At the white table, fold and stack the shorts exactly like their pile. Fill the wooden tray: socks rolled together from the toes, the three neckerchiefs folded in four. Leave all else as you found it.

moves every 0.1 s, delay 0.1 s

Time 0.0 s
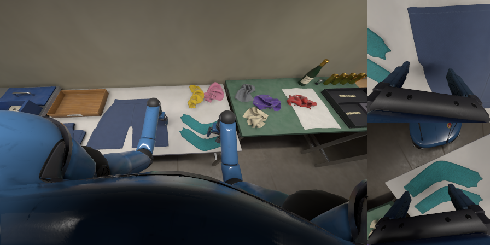C561 R553684325500600500402500518094e555648248 L456701360500600500402500518094e451645280 E510561

hold
E510497
E534488
E568476
E599465
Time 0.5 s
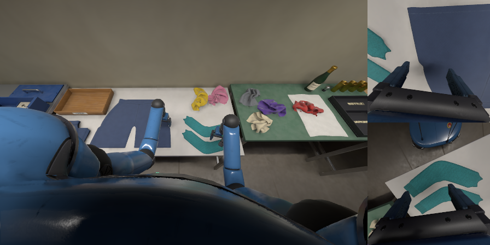C559 R564685317500600500404500530094e557649241 L472702363500600500405500530094e458646285 E517558

E619458
E622457
E608461
E578472
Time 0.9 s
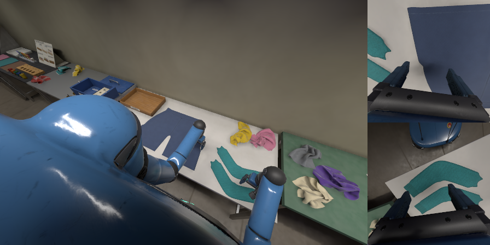C549 R598689272500600500431500572094e555653209 L541706357500600500431500572094e490650296 E546548

hold
hold
hold
hold
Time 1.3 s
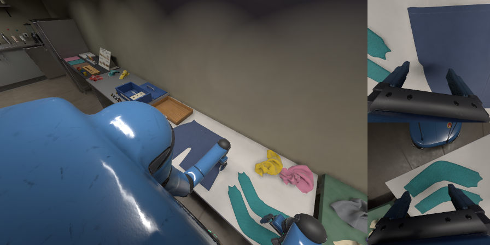C545 R604690256500600500442500582094e552654200 L560707349500600500443500582094e500651296 E555545

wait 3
E495500
E480500
E454500
E424500
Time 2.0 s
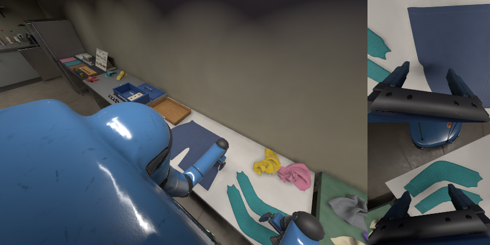C545 R602690263500600500437500577094e553654204 L551707353500600500437500577094e495651296 E551545

E395500
E371500
E352500
E340500
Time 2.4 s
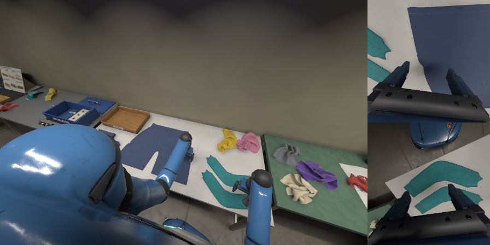C545 R570690308500600500407500536094e558654233 L482707361500600500407500536094e462651284 E521545

E335500
E338500
E348500
E366500
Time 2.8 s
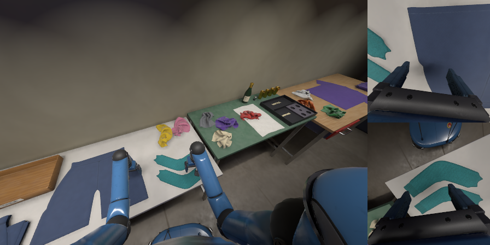C545 R500690334500600500406500467094e539654269 L398707316500600500406500467094e433651245 E480545

E389500
E418500
E450500
hold
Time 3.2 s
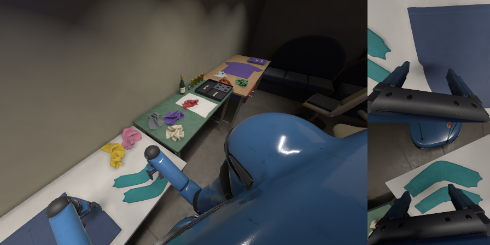C545 R457690325500600500427500432094e519654281 L371707268500600500427500432094e432651216 E457545

hold
hold
hold
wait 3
E513503
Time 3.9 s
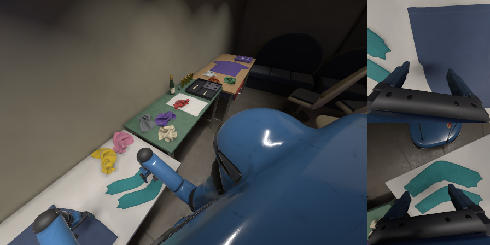C545 R454690323500600500429500429094e517654281 L369707264500600500429500430094e432651214 E455545

E539509
E572517
E604525
E626530
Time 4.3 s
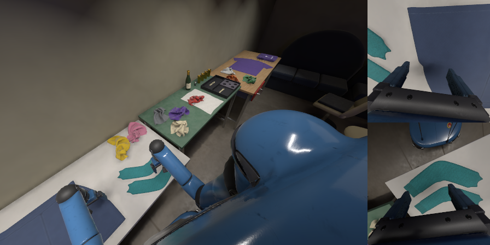C549 R479689333500600500414500449094e531653276 L383706296500600500414500450094e431650233 E470548

E635532
E629531
E608526
E576518
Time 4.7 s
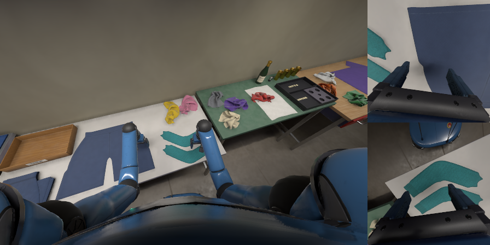C556 R533686332500600500400500497094e551650257 L431703346500600500400500497094e442647267 E498555

hold
hold
hold
hold
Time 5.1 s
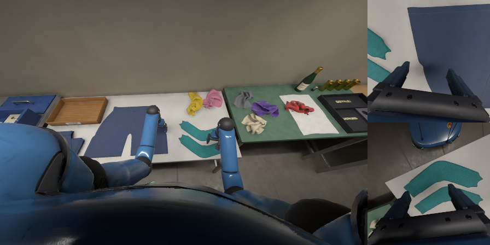C558 R553685324500600500401500517094e555649248 L455702358500600500401500517094e451646279 E510558

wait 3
B500501500
B501506502
B501514504
B502522507
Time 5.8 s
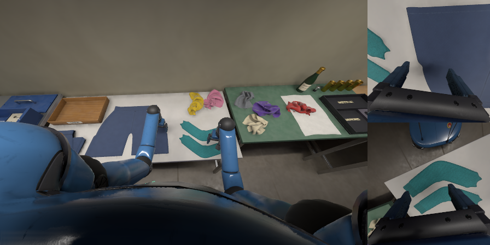C558 R552685324500600500401500517094e553649248 L455702359500600500402500517094e449646279 E510558

B502529509
B503535511
B504542512
B504547514
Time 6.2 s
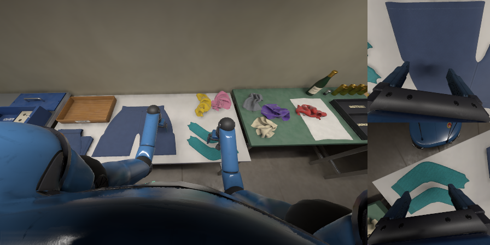C558 R553685324500600500401500517094e555649248 L456702359500600500402500517094e451646279 E510558

B504552516
L499500500 B504556518
B505559518
B505561518
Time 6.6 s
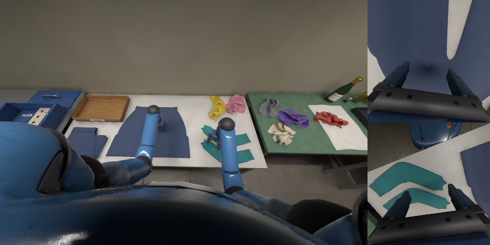C558 R553685324500600500401500517094e555649248 L455702359500600500402500517094e451646279 E510558

B505563519
B505563520
B505562520
B505560518
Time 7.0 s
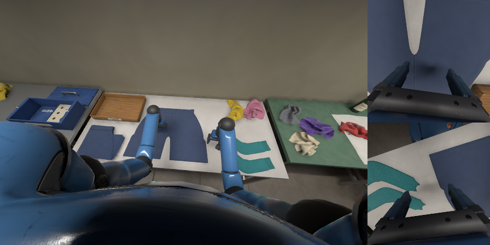C558 R553685324500600500401500517094e555649247 L456702359500600500402500517094e451646279 E510558

B504558517
B504555517
B504551516
B504546514
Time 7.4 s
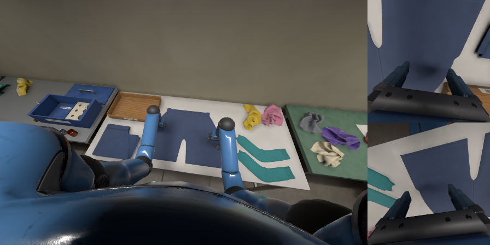C558 R553685324500600500401500517094e556649248 L456702359500600500402500517094e452646279 E510558

B503540512
B503534511
B503527509
B502520506
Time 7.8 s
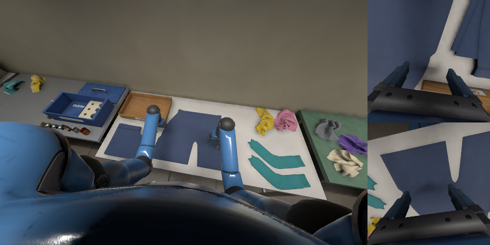C558 R553685324500600500401500517094e558649247 L456702359500600500402500517094e454646278 E510558

B501512504
hold
hold
hold
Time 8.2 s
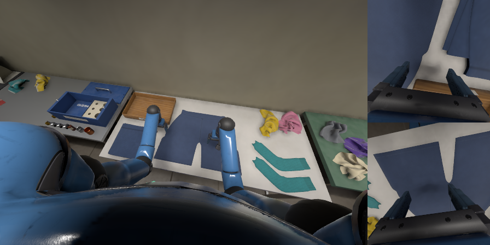C558 R553685324500600500401500517094e556649248 L456702359500600500402500517094e452646279 E510558

hold
hold
hold
B500500501
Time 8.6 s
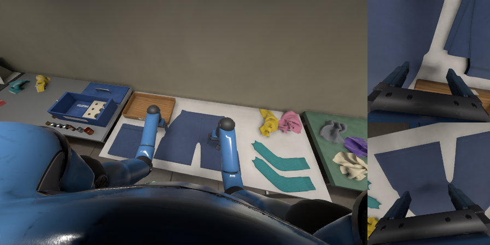C558 R553685324500600500401500517094e555649248 L456702359500600500402500517094e451646279 E510558

B502498510
B505496527
B509493544
B511492555
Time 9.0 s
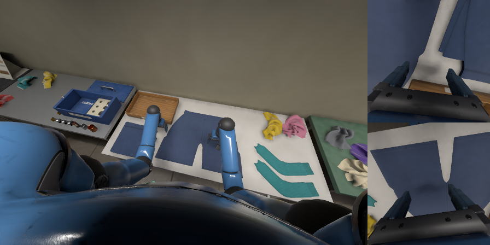C558 R553685324500600500401500517094e555649247 L456702359500600500402500517094e452646280 E510558

B511491558
B510492553
B508494541
B505497524
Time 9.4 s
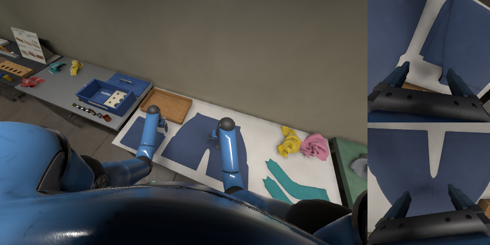C559 R553685324500600500401500517094e555649247 L456702358500600500402500517094e451646278 E510558

hold
hold
hold
hold
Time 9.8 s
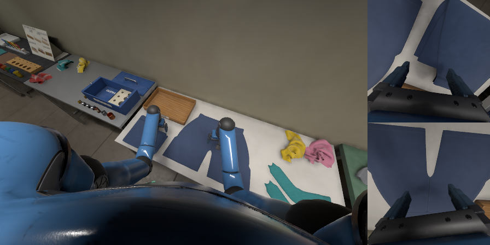C558 R553685324500600500401500517094e555649248 L456702359500600500402500517094e451646279 E510558

hold
R498499511504502499494 L503501494500502500494
R496498522508504497489 L505502487500504500489
R495497530510504497500 L507503483500504500500
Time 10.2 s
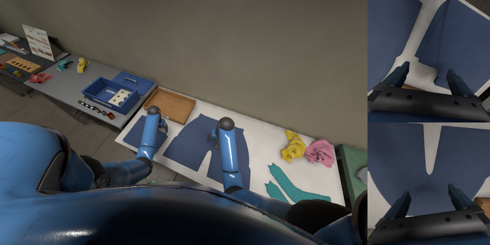C558 R552685329502600506402501520094e555649249 L457703356500600500402500520086e451647276 E510558

R494496534510504497483 L508503480500504500492
R494496539510504497500 L509504478500504500500
R493496542510504497490 L510504477500504500494
R493496545510504497500 L511504476500504500500
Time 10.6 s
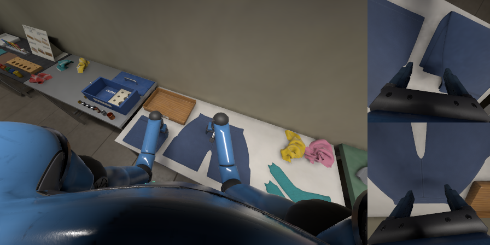C558 R549683346508598520404502526071e553647257 L461704347500600500403500526072e451649267 E510558

R492496546510504497495 L511504475500504500495
R492496546510504497500 L511504474500505500500
R492496546510504497494 L510504474500505500494
R492495545510504497500 L510504474499504499500
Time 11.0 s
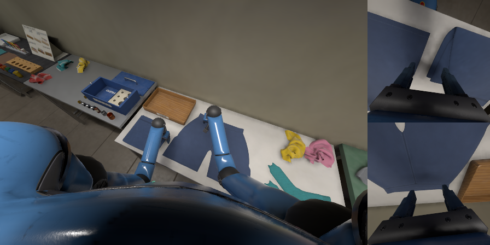C558 R546682366514593533406502533060e550642269 L465706336499600501406499533061e451650257 E510558

R493495544510504497495 L510504475499504499495
R494496540510504497500 L509504478500504500500
R494497536511504497494 L509504480500504500494
R495497531511504497500 L508503482500504500500
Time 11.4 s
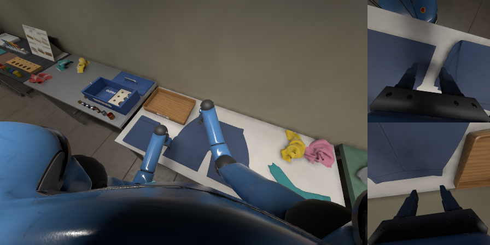C558 R543681384520587545408501539050e547637279 L470708325500600500408500539050e449650248 E510558

R496497525509504498500 L506502485500504500500
R497498514506502499500 L503501492
R499499504 L501500498
hold
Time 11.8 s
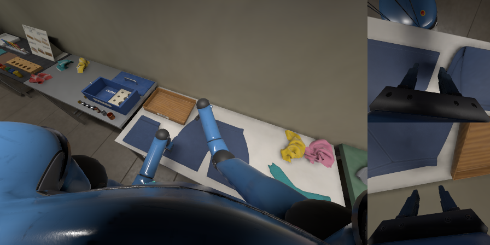C558 R542680391524582552409500542050e545635282 L471709322500600500409500542050e448650245 E510558

hold
hold
R500502500
R500505500e500505501 L500499500e500505500
R500509500e500510501 Le500510501
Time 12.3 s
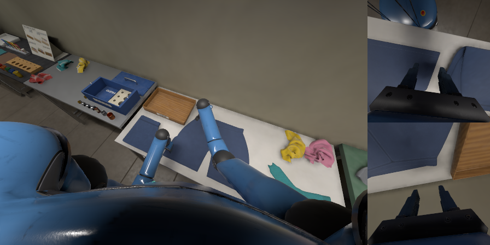C558 R542680391524582552409500542050e545635282 L471708322500600500409500542050e448651245 E510558

R500512500e500513500 Le500514501
R500514500e500515500 Le500516501
R500516500e500518500 Le501518502
R500518500e500519500 Le501519502
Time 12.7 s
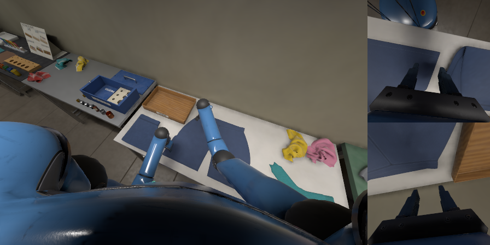C558 R542680391524582552409500542050e545635282 L471703322500600500409500542050e448650245 E510558

R500519500e500519500 Le501520503
R500519500e500520500 Le501520504
R500519500e500520500 Le501520504
R500517500e500518500 Le501519504
